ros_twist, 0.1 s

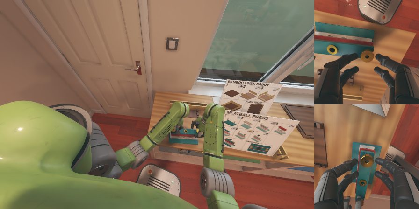R 461 -126 908, -4 6 -100, -88 -47 0, 40, tips 18 -28 146, 18 28 147, -18 28 147, -18 -28 146. L 433 32 909, 6 3 -100, -40 92 0, 40, tips 19 28 146, 18 -28 147, -18 -27 146, -18 28 147. Base. Camera 101 26 1612, 55 22 -81, 37 -93 0

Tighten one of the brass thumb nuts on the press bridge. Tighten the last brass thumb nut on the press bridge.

right_twist: {linear: {x: -0.025, y: -0.021, z: -0.001}, angular: {x: 0.04, y: 0.03, z: 2.03}}
right_gripper: {position: 0.040}
right_thumb: {thumb_x: 0.000, thumb_y: 0.000, thumb_z: 0.000}
right_index: {index_x: 0.000, index_y: 0.000, index_z: 0.000}
right_middle: {middle_x: 0.000, middle_y: 0.000, middle_z: 0.000}
right_ring: {ring_x: 0.000, ring_y: 0.000, ring_z: 0.000}
left_twist: {linear: {x: -0.018, y: 0.025, z: 0.003}, angular: {x: 0.00, y: 0.00, z: 2.10}}
left_gripper: {position: 0.040}
left_thumb: {thumb_x: 0.000, thumb_y: 0.000, thumb_z: 0.000}
left_index: {index_x: 0.000, index_y: 0.000, index_z: 0.000}
left_middle: {middle_x: 0.000, middle_y: 0.000, middle_z: 0.000}
left_ring: {ring_x: 0.000, ring_y: 0.000, ring_z: 0.000}
cmd_vel: {linear: {x: 0.000, y: 0.000}, angular: {z: 0.00}}
